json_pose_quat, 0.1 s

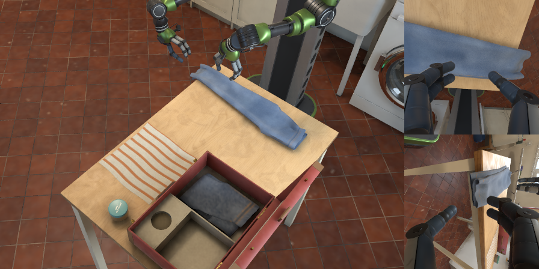R 482 -284 30, 6 85 -52, 3 52 86, 50, tips 0 -34 146, 12 33 147, -12 33 146. L 513 -42 100, 0 -1 -100, -6 -100 1, 56, tips 0 37 145, 12 -35 146, -12 -36 146. Base. Camera 1653 581 1323, -52 -33 -79, -58 81 5
{"right": {"position": [0.482, -0.284, 0.030], "rotation": [0.016, 0.028, 0.871, 0.491], "gripper": 0.050, "thumb": [0.000, -0.034, 0.146], "index": [0.012, 0.033, 0.147], "middle": [-0.012, 0.033, 0.146]}, "left": {"position": [0.513, -0.042, 0.100], "rotation": [0.007, 0.999, -0.032, 0.001], "gripper": 0.056, "thumb": [0.000, 0.037, 0.145], "index": [0.012, -0.035, 0.146], "middle": [-0.012, -0.036, 0.146]}, "base": [0.000, 0.000, 0.000]}

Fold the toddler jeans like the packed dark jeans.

{"right": {"position": [0.482, -0.274, 0.026], "rotation": [0.016, 0.028, 0.866, 0.498], "index": [0.012, 0.033, 0.146], "middle": [-0.012, 0.032, 0.146]}, "left": {"position": [0.526, 0.027, 0.101], "rotation": [0.003, 0.999, -0.032, 0.001], "gripper": 0.057, "thumb": [0.000, 0.038, 0.145], "index": [0.012, -0.036, 0.146]}}
